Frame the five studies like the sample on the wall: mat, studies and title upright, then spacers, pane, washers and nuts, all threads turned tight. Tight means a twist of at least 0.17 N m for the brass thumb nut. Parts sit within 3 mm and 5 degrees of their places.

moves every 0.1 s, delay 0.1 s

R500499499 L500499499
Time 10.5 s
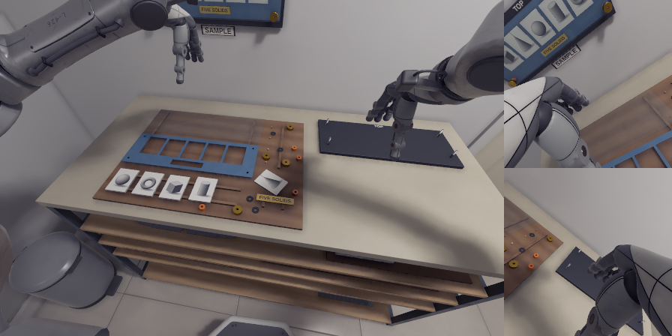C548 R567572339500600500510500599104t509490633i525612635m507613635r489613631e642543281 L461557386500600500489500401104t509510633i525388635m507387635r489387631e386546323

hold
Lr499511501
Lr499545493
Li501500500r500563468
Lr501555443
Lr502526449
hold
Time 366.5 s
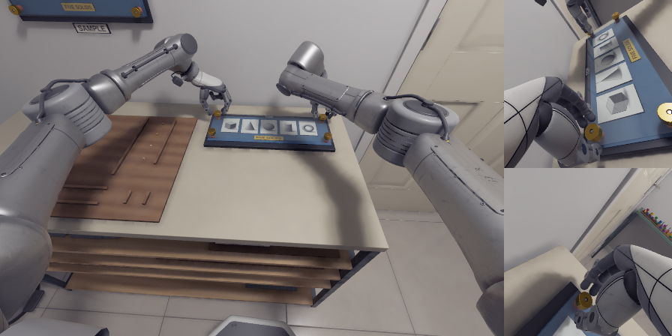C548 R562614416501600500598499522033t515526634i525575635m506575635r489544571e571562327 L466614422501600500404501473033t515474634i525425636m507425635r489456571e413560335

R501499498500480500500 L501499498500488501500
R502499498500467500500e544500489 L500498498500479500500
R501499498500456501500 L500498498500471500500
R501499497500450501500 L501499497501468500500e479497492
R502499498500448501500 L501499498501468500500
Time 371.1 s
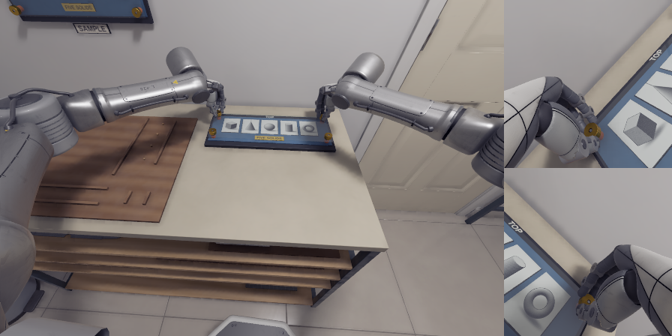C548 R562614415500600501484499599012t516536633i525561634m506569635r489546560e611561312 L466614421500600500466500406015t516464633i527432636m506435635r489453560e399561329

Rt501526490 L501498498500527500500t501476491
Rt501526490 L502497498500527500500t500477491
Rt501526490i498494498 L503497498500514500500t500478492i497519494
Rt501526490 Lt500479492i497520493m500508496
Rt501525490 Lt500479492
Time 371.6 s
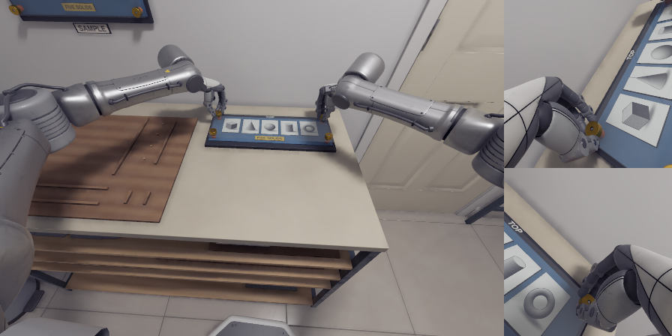C548 R562614415500600501484499599012t516536633i525561634m506569635r489546560e612561312 L466614422500600500440500420014t516463633i526430636m506436634r489453560e399559329

Rt500525490 Lt500479492
Rt500525490 L503497497500508500500t500479492
Rt500525490 L503498497500524500500t500479492
Rt500525491i499494498 L503497497500529500500t499479492m500506497
Rt500525491 L503497497500518500500t499479492m501503498
Rt500525490 Lt499479492m501501499
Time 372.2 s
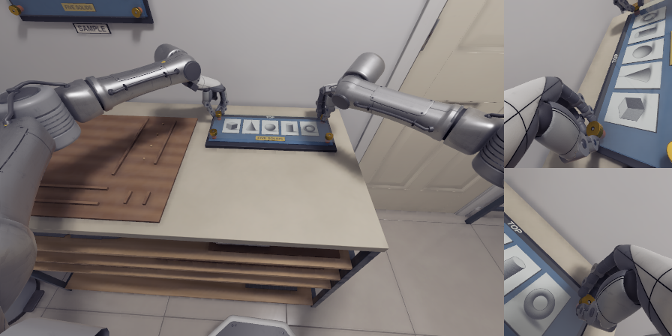C548 R563614415500600501485499599012t516536633i525561634m505569635r489546560e611561312 L466614422500600500422500437012t516463633i526430636m506439633r489453560e401558331

Rt499524490i499495498 Lt499479492i497520493
Rt499524491i499496498 Lt499479492
Rt499513496i500498499m501490496 Lt499488496i498511497m500501500
Rt500501500i500499500m500499500 Lt500499500i500501500m500501500
Rt500499500i500501500m499500500 Lt500501500i501500500m500499500
Rm499500500 Li501499500
Rt500500499m500501500 Lt500500499m500498500
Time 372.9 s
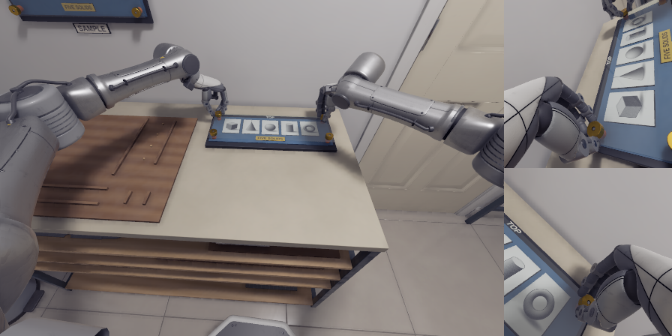C548 R563614415500600501485499599016t516534634i525562634m505570636r489546560e611561312 L466614422500600500419500441016t516465634i526428636m507438633r489453560e402558331

Ri500501500 L502499497t500500499i500499500
Rt499496500i500504500m500504499 Lt499503500i500496500m500495500
Rt499492500i500512500m500507499r500498505 Lt499508500i500494499m500488500r500502505
Rt498491501i500514501m501506500r500499506 Lt498509500i500496499m501485501r500503507
Rt499495500i500510501m501502500r500499506 Lt499506500i500500499r500503507
Ri500503501r500499506 Lt500502501m500497502r500501506
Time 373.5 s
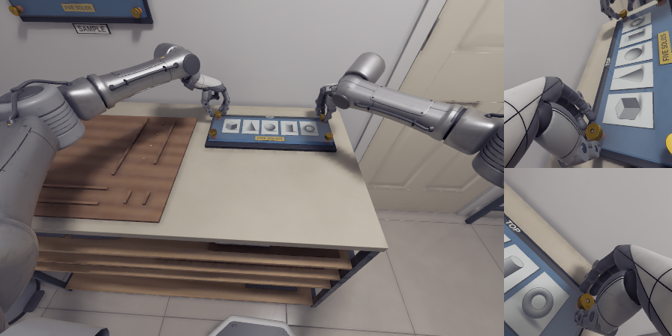C548 R563614415500600501485499599032t515527634i526573635m506577635r489545564e611561312 L466614421500600500419500442031t515472634i526423636m507427634r489455564e402558331

Rt500501500i500499500m500498500r500499505 Lm500502501
Rr500499504 Lr500500503
Ri500499500 Lt500499500
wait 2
R501499498 L501499498
R502499498t500501500i500499500m501498500 L501499497t500498500i500501500m500502500
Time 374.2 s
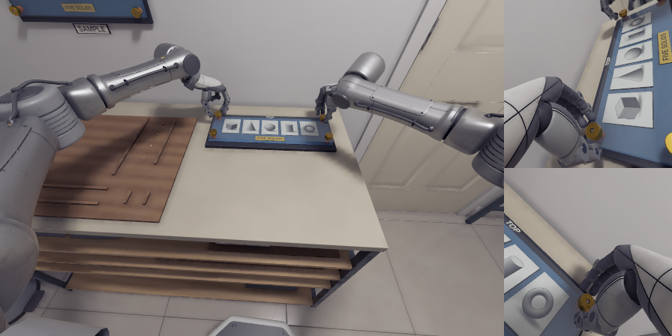C548 R563614415500600501485499599033t515526634i525575635m506576635r489544571e611561312 L466614421500600500419500442033t515474634i526424635m507425635r489456571e402558331

R502499499t501504500i500495500m500495500 L502499497t501495500i500504500m500505500
R502498499t501507500m500495500 L502499497t501495500
Rt501504500i500495500m500495500 Lt501495500i500504500m500505500
Rt500503500i500495500m500495500 Lt501496500i500504500m500505500
Rt500503500i500495500m500498500 Li500504500
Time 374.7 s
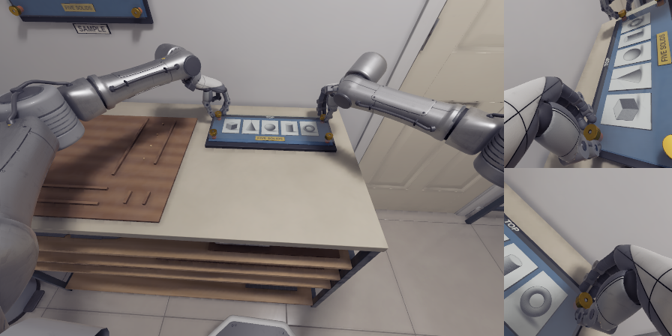C548 R564614415500600501485499599023t515532634i526570635m507571635r489544571e612561312 L467614421500600500419500441024t515469634i526428635m507430635r489456571e402558331

Ri500499500m500500499 Lt500500499i499500500m500501500
Rt500499500i500499499m500498499 Lt500495499i499501500m499502499r500500499
Rt500505499i499496499m500495499r500500499 Lt501490497i499503499m499505498r500500497
R500499499500502500500t501511497i499492498m500491498r500500497 Lt501486496i499505498m499507497
R500499499500514500500t502521492i498488496m499488495 Lt501490497i500503499m500505498r500500497
